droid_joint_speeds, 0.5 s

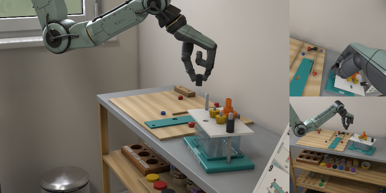R joints 41 14 102 15 -81 -21, 554 -325 190, 3 0 -100, 95 -31 3, 4, tips 20 40 148, 21 72 150, 8 54 75, -14 51 68. Torso joints 828. Camera 3 -1412 477, 31 91 -28, 94 -33 -1

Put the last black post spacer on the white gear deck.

[0.20, 0.19, -0.24, 0.12, -0.01, -0.19, 1.00, 0.000, 0.000, 0.000, 0.000, 0.000, 0.000, 0.000, 0.000, 0.000, 0.000, 0.000, 0.000, 0.000]
